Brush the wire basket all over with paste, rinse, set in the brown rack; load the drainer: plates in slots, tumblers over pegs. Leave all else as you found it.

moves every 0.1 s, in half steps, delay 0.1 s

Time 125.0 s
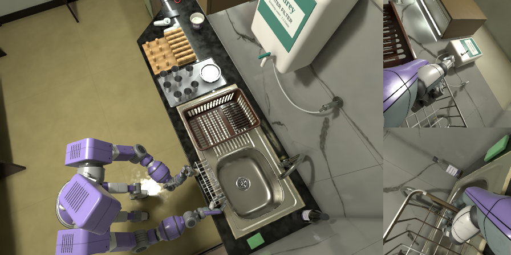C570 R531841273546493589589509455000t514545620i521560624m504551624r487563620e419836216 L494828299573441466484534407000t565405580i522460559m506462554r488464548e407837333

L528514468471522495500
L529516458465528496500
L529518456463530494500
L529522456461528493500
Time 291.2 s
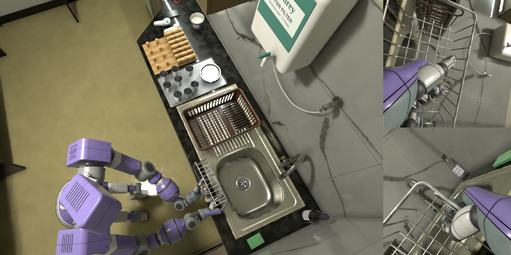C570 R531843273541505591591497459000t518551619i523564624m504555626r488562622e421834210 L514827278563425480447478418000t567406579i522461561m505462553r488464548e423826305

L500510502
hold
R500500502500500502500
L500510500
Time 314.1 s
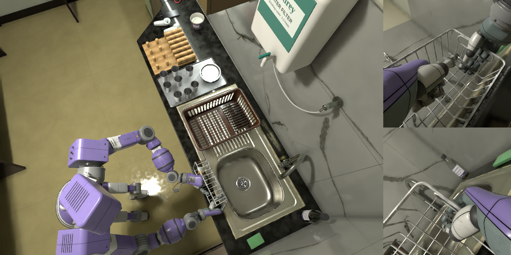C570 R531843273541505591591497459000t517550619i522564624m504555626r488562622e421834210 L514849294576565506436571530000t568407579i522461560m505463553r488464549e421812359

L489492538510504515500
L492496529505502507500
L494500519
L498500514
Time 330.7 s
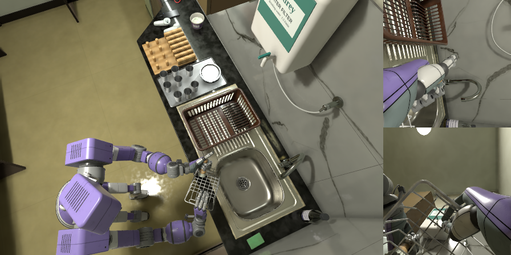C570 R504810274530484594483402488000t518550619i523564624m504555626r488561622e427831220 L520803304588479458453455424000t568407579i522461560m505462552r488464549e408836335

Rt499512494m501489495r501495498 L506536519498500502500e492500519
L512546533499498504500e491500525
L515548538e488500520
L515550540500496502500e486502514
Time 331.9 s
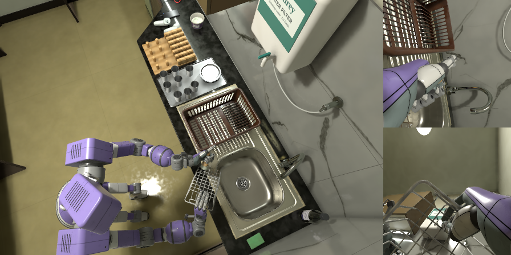C570 R504810275530484594483402488000t518550619i523564624m504555626r488561622e427831220 L524809314589481459455454424000t568407579i522461560m505462552r488464548e407834342

L480440432501502496500
L480448436501502496500
L481470446500502496500
L487498463e503502488
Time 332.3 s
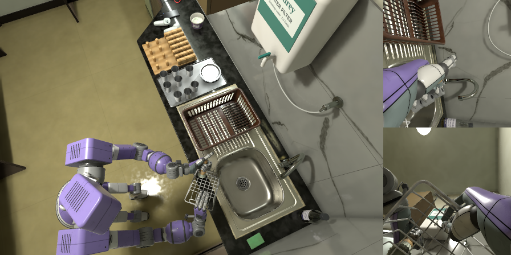C570 R504810275530484594483402488000t518550619i523564624m504555626r488561622e427831220 L519797300588478458452455424000t568407579i522461560m505462552r488464548e411834334

L496514486e499500504
L503526508
L509538523498500502500
L512546535500498504500
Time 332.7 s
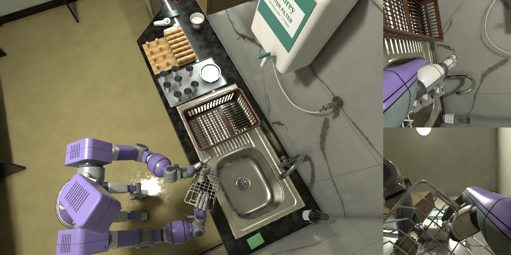C570 R504810274530483594483402488000t518550619i523564624m504555626r488561622e427831220 L518799299588477457452455425000t568407579i522460560m506462552r488464549e410834337

L515548538
L515548538500498502500
L513548539498496502500
L513548539498496502500e486500520
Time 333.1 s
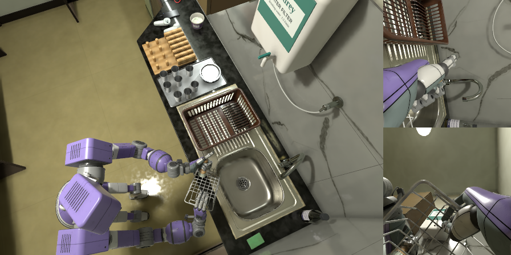C570 R504810274530483594483402488000t518550619i523564624m504555626r488561622e427831220 L521807308588480458453454424000t568407579i522461560m506462552r488464549e408834341

L513550541e489498524
L513550539500498502500
L510546535
L510542531500496502500
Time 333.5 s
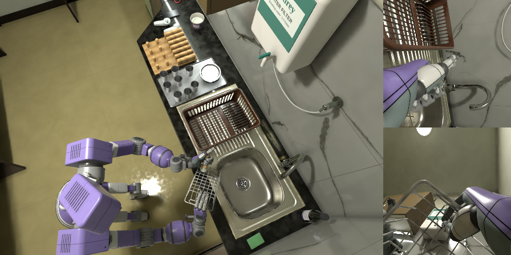C570 R504810274530484594483402488000t518550619i523564624m504555626r488561622e427831220 L524814316589482459455453424000t568407579i522460560m506462553r488464549e406832347

L506530517
hold
hold
L500502504
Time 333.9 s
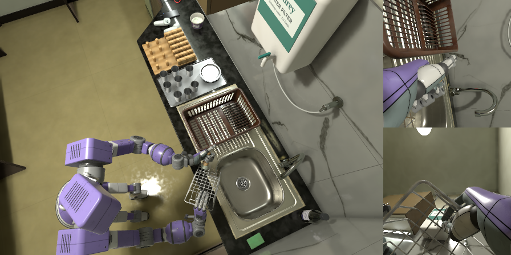C570 R504810274530484594483402488000t518550619i523564624m504555626r488561622e427831220 L525817319590483460457452424000t568407579i522460560m506463553r489464549e406832347

L507488505
L521468491501500494500
L537452471501500492500
L548454446
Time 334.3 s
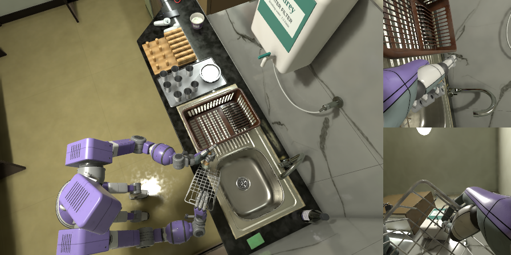C570 R504810275530484594483402488000t518550619i523564624m504555626r488561622e427831220 L528813318589481459455454423000t568407579i522461560m505462552r488464548e411830345

Rt498512494i498483493m500488494 L552462429500502498500
L536482435
L517500456
Rm502490495 L505510473
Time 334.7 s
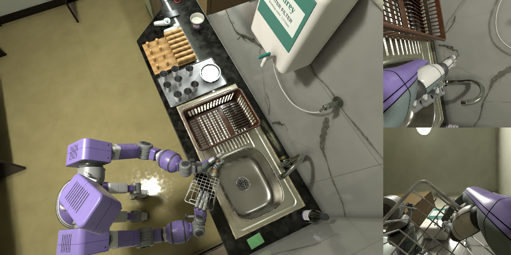C570 R504810274530484594483402488000t517550619i522564624m502554626r488561622e427831220 L537806305589480459454455424000t568407579i522461560m505462552r488464548e420828334

L498510486
L497510492
hold
hold
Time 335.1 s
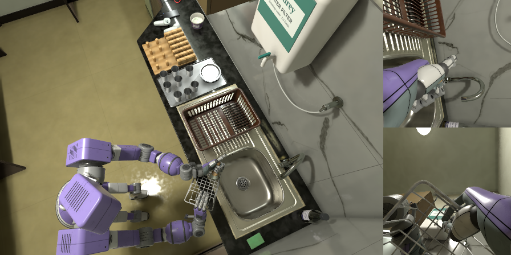C570 R504810274530483594483402488000t517550619i522564624m504554626r488561622e427831220 L537807303589480458454455424000t568407579i522461560m505462552r488464548e420827333

hold
L504518503498498500500
L510528513
L513538527498496502500
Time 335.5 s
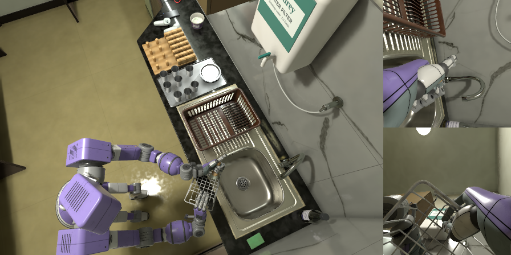C570 R504810274531483594483402488000t517550619i522564624m504554626r488560621e427831220 L538808303589481458454455424000t568407579i522461560m505462552r488464548e421827334

L512544535498496502500
L513548539498496502500
L511544539
L510522531
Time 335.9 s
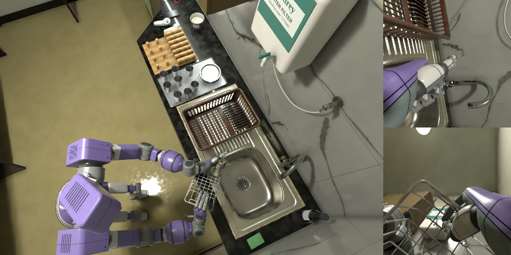C570 R504810274531483594483402488000t517550619i522564624m504554626r488560621e427832220 L542815311590482459456453424000t568407579i522461560m505462552r488464549e420827336

L504496520500498500500
L495466491500498498500
L485446458499500494500
L478444438499502494500
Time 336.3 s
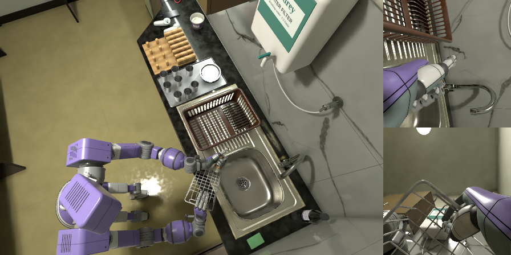C570 R504810275530484594483402488000t517550619i522564624m504554626r488560621e427831220 L542812311590482460456453423000t568407579i522461560m505462552r488464548e421826336

L478446436500502496500
L481470448501502496500
L487498463
L497516488500500500500
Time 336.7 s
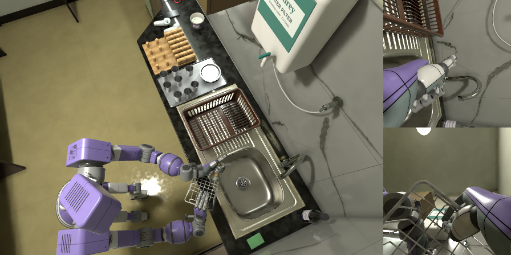C570 R504810275530484594483402488000t517550619i522564624m504554626r488560621e427831220 L537803299588479458453455424000t568407579i522461560m505462552r488464548e422827331

L503526510
L509538525498498502500e494502515
L512546535499498504500e494502517
L513548539e492504513
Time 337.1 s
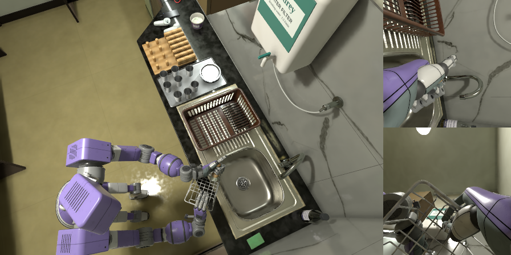C570 R504810274531483594483402488000t517550619i522564624m504554626r488560621e427831220 L538807302589480459454454424000t568407579i522460560m505462552r488464548e421827334

L513548539500498502500
L513548539500496502500
L513544539
L510522533
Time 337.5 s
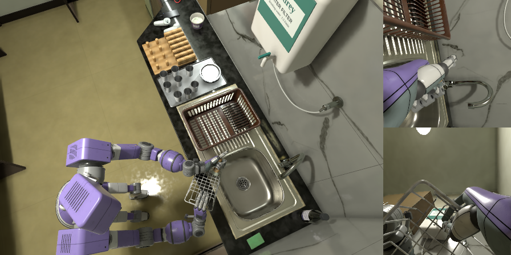C570 R504810274531483594483402488000t517550619i522564624m504554626r488560621e427831220 L541815311590482459456453423000t568407579i522460560m505462552r488464548e420827336

L507496521
L497466488
L484448456500500496500
L478442438499502494500
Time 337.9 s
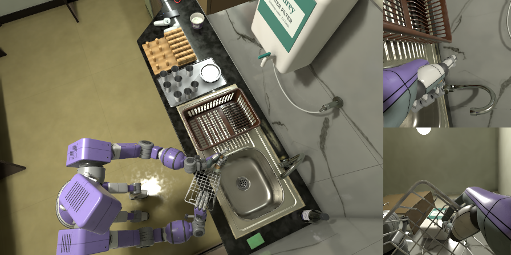C570 R504810275530484594483402488000t517550619i522564624m504554626r488560621e427831220 L542812311590482460456453423000t568407579i522461560m505462552r488464548e421826336

L478442434499502494500
L478440432500502496500
L478446434501502496500
L481474448
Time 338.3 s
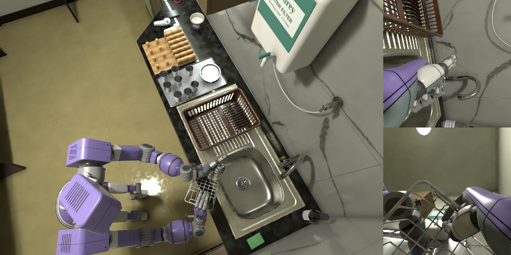C570 R504810275530484594483402488000t517550619i522564624m504554626r488560621e427831220 L536799297588478458453455424000t568407579i522461560m505462552r488464548e423826330

L488504465500502498500
L497520494
L506530513498500502500
L510540529
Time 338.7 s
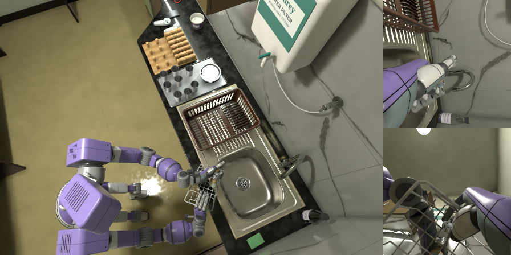C570 R504810274531483594483402488000t517550619i522564624m504554626r488560621e427831220 L535798292588478457452456424000t568407579i522460560m505462552r488464548e423827328

L512546535500498502500e491504521
L513548539500498502500
L515548538
L513546539498496500500
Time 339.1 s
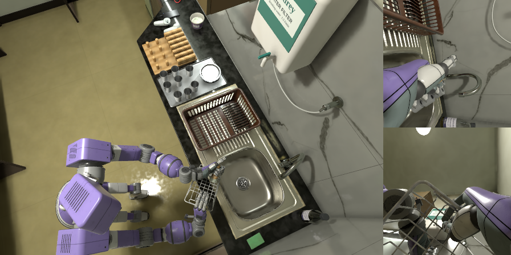C570 R504810274531483594483402488000t517550619i522564624m504554626r488560621e427831220 L538805300588480458454454424000t568407579i522460560m505462552r488464548e422826334

L513546539498496502500
L513548541500496502500
L513548539
L510544535498496500500
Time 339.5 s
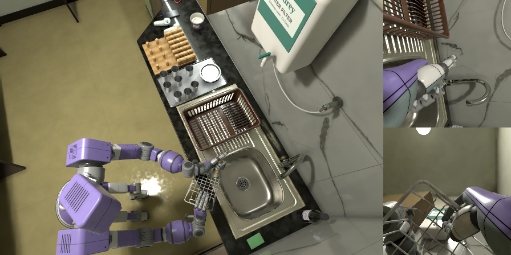C570 R504810274531483594483402488000t517550619i522564624m504554626r488560621e427831220 L541813309589482459456454423000t568407579i522460560m505462552r488464548e421826336

L508538529498496502500
L504528518
hold
hold
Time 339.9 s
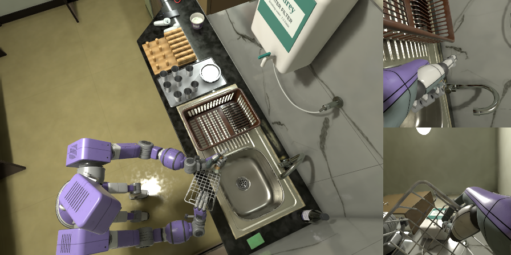C570 R504810274531484594483402488000t517550619i522564624m504554626r488560621e427831220 L542817314590483460457452423000t568407579i522460560m506462552r488464548e420826337

L500500504
L503484512
L507458521504494501500
L509438527506492503500
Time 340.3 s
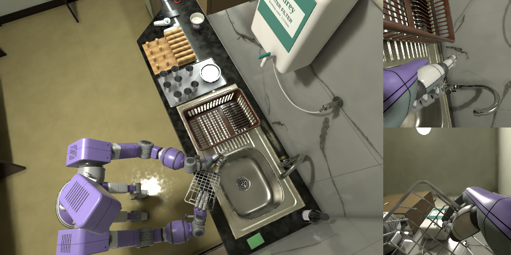C570 R504810274530484594483402488000t517550619i522564624m504554626r488560621e427831220 L543815315590484461458452423000t568407579i522461560m505462552r488464548e422825339

R500492500 L509446527509490507500
R502484498 L509464523509490507500
R503472494505500505500 L508474517507492507500
R505464489511500511500 L508484515507492507500
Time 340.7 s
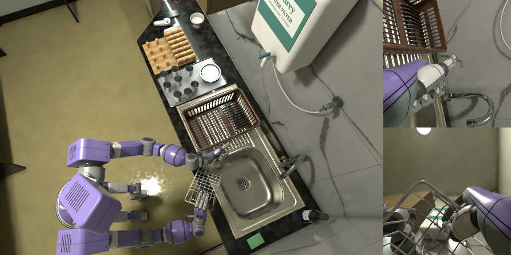C570 R505808274530484594484402489000t517550619i522563624m504554626r488560621e426832219 L545805321594490466465456417000t568407579i522461560m505462552r488464548e426820341

R508472485518502518500 L508486515507492509500
R512488480523504523500 L505492511505492509500
R515500478526504529500e476516505 L505492509505492509500
R518508480526504531500 L505496509505494509500
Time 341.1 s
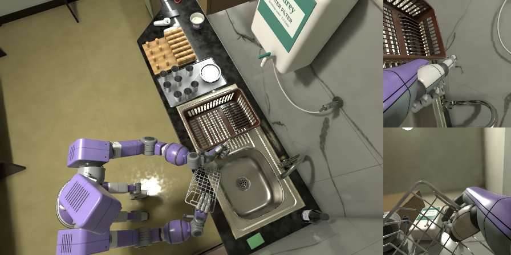C570 R507803271535476591498403475000t517550619i522563624m504554626r488560621e422835221 L547803324596497471473457414000t568407579i522461560m505462552r488464548e429816340

R520512483524502531500 L505494511505494509500
R521514487522500532500 L503496512505494511500e510494487
R521514489520500534500 L503494510505494511500e510498481
R521516489518500534500 L503498510505494511500e510496483
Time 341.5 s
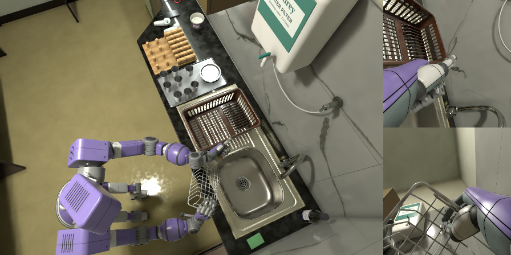C570 R512805267542471586520411460000t516549619i522563624m504554626r488561622e417838223 L548802326597506476480459411000t568407579i522461560m505462552r488464548e431815338

R521518491518498534500 L503498510505494509500e508494485
R522518495516498534500 L503500510505496511500e508494485
R524522499515498536500 L505500509505496511500e510492485
R524524501513496537500 L503502510503496512500e510492487
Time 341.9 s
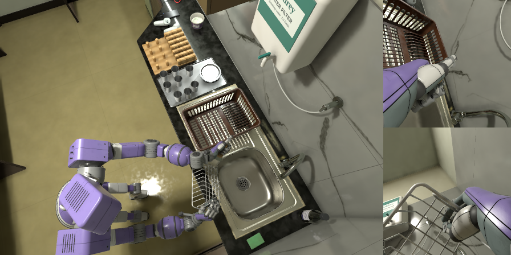C570 R517809265549472583542425450000t516549619i522563624m504554626r488561622e413840225 L548802329597515479486462409000t568407579i522461560m505462552r488464548e433813335

R523526503513494537500 L503502508503498512500e508492487
R521528504511494537500 L503504508504498514500e508492485
R521528505509492537500 L503504510504498514500e508492485
R521532507509492537500 L503508508501500512500e508492485
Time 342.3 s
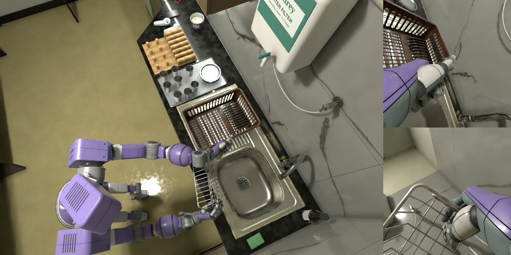C570 R522816266552479583563444447000t516549619i522563624m504555626r488561622e412840223 L549803331595524482491463407000t568407579i522461560m505462552r488464548e435812332

R522532511508492535500 L505508507501500512500e506492487
R520536514507490537500t502513493 L505510507501502512500e508492487
R520538514505488538500 L505514507502504514500e506496485
R520536514502488536500 L505514505503504512500e506496485
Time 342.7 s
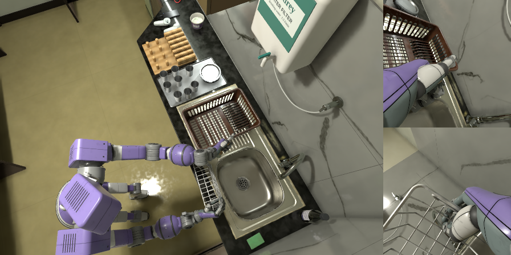C570 R526824269550489586580466450000t515549619i522563624m504555626r488561622e414839217 L550806332593533481494464407000t568407579i522461560m505462552r488464548e436810329

R518540516501488538500 L507518505503506510500e504498485
R514538516500488536500 L506518503501508508500e502498486
R505530507496494535500 L506518501501510506500e499502488
R498520498492502535500 L508520499500512502500e498506486
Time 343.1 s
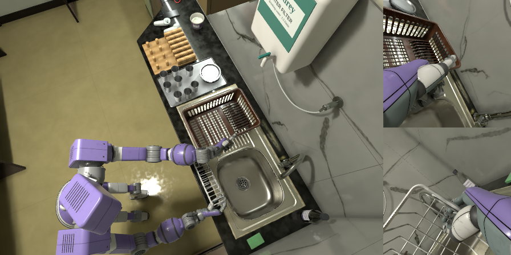C570 R530833272544501590589489457000t515549619i522563624m504555626r488561622e420835208 L552809333589539477491465407000t568407579i522461560m505462552r488464548e437810326

R489512489490510535500t503514494 L508518497502512500500e496510486
R482506486490514533500 L508512497501510496500e495510489
R480502484490516533500 L508512497501510494500e495510489
R480500486490516533500 L506512497501510494500e495510489
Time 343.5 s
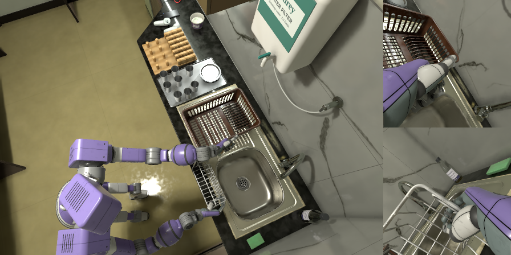C570 R527836270548519586586508450000t516549619i522563624m504555626r488561622e419834202 L553813332587538470483466408000t568407579i522461560m505462552r488464548e436812323

R478500487490516535500 L505510495501508496500e495508489
R478502489492516535500 L503506496501506496500e497504490
R478502489492516535500
R479504491494516535500t504513493
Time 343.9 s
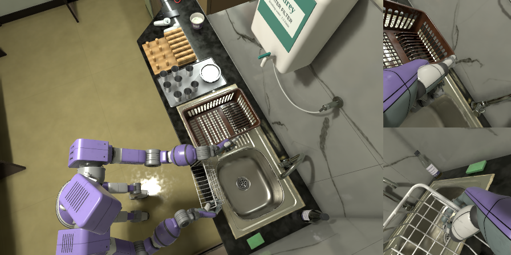C570 R523837267551537577575525438000t516550619i522563624m504555626r488561622e421832202 L554815331587536465476468408000t568407579i522461560m505462552r488464548e435813321

R479506491494516535500
R479506493496514537500
R479506493498514536500
R477508495498516536500
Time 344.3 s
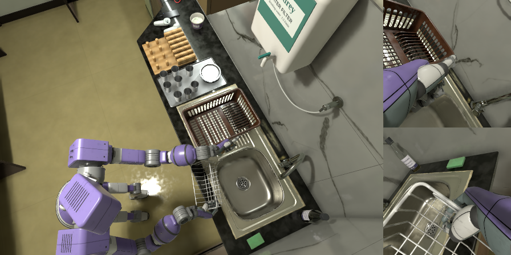C570 R518839264548553570558541430000t517550619i522563624m504555626r488561622e425831207 L554815331587536465476468408000t568407579i522461560m505462552r488464548e435813321

R475510497498516534500
R476510499500516536500e523488523
R478512499502516536500e526482515
R478514499502516536500e526482515
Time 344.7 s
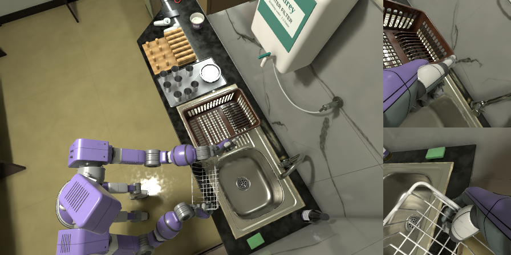C570 R512842264540565564537553423000t517550619i522563624m504555626r488561622e429828211 L554815331587536465476468408000t568407579i522461560m505462552r488464548e435813321

R476514499502516536500e522482513
R474516501504516536500e523480509
R476520505506514534500e522478499
R478528505508514533500e520478496
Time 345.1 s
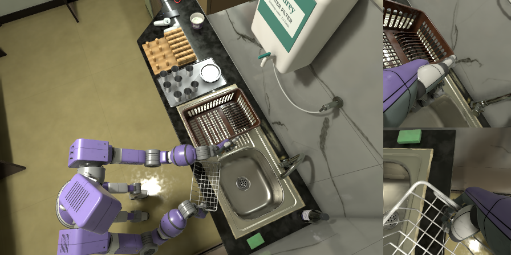C570 R507845264530573562512561422000t518550619i522563624m504554626r488560622e434824213 L554815331587536465476468408000t568407579i522461560m505462552r488464548e435813321

R482524502507512527500e512486501
R488518501504510520500e505496507
R492510503503504512500
hold
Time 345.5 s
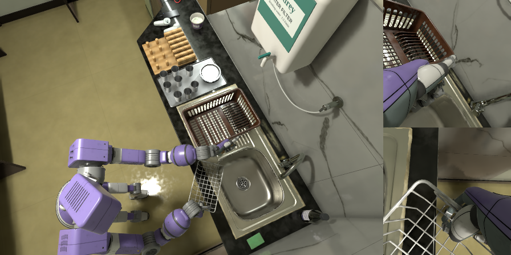C570 R503851264521575562494564424000t518550619i522564624m504554626r488560621e436822214 L554815331587536465476468408000t568407579i522461560m505462552r488464548e435813321

R500498498502500500500
hold
R500502500
R500512500502498500500 L500502500
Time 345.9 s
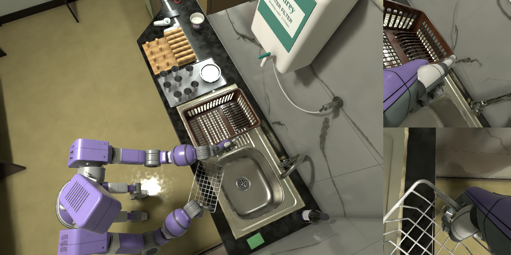C570 R503851264521575563493565424000t518550619i522564624m504554626r488560621e436822214 L554815331587536465476468408000t568407579i522461560m505462552r488464548e435813321

R500522500 L500508496
R500526498502498500500 L498532482504496501500e494510499
R500520500t501512495 L496560468506492501500e489516491
R500512498 L492582465502496500500e481526492
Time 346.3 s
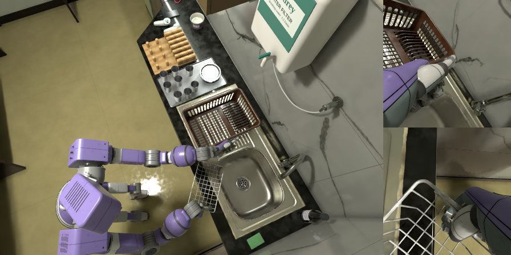C570 R503855264519575563494565424000t518550619i522564624m504554626r488560621e435824214 L554820329587537467478469407000t568407579i522461560m505462552r488464548e434815320

L487586463498504498500e477530495
L485572464496506500500e480526498
L490536465496504500500e487516496
L493516473e494508497
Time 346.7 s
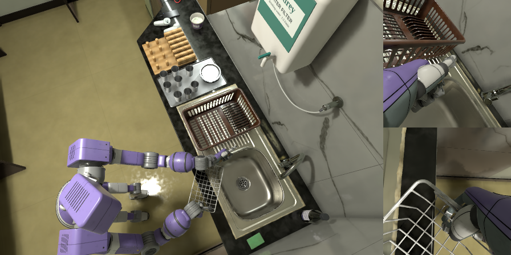C570 R503856264520575563494565424000t518551619i522564624m504554626r488560621e434824214 L552835321587536466477468408000t568407579i522461560m505462552r488464548e430820320

L493506479e496504500
hold
hold
L499502492498498500500
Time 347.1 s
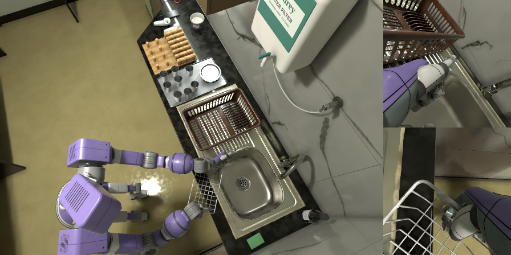C570 R502856263520575563494565424000t518551619i522565624m504555626r488561622e434824213 L551836318586536464475469408000t568407580i522461560m505462552r488464548e429821321

hold
hold
L497516494
L494528497496494499500
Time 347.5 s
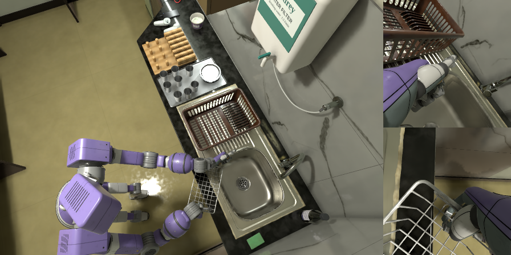C570 R502856263520575563494565425000t518551619i522564624m504555626r488561622e434824213 L551837318585537463474469409000t568407580i522461560m505462552r488464548e429821321

L497522506
L501504512
L500484504
L497476492
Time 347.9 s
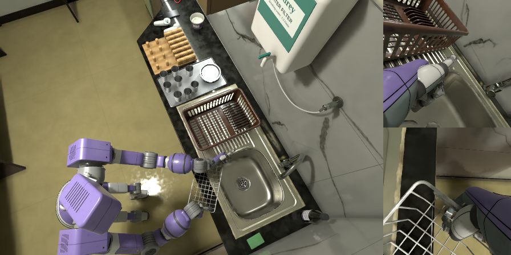C570 R503856264520575563495565425000t517551619i522564624m504555626r488561622e434824214 L550840319586536464475468409000t568407580i522461560m505462552r488464549e429822321

L496496486
L497520490
L500516504
L503498512
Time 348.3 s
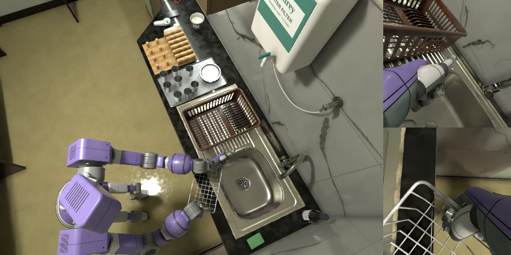C570 R503856264520575564495566425000t517551619i522564624m504555626r488561622e434824213 L550840318586535464475468409000t568407580i522461560m505462552r488464549e428822320

L500484504
L497480490
L496500486
L499522490
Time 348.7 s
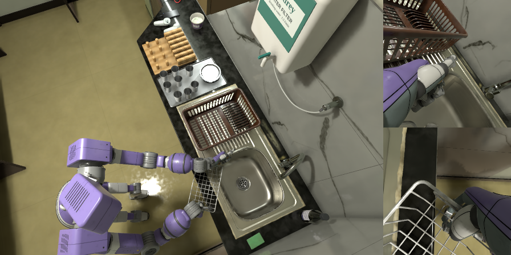C570 R503856264520574564495566425000t517551619i523564624m504555626r488561622e434824213 L550837319587535464475468409000t568407580i522461560m505462552r488464549e428822320

L500516504
L501494512
L499482504
L497482490
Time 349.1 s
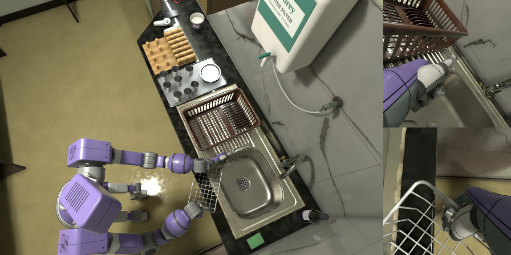C570 R503856264520575564495565425000t517551619i522564624m504555626r488561622e434824214 L550839320586536464476468409000t568407580i522461560m505462552r488464549e429822321

L496506484
L499526490
L502514504
L503488512
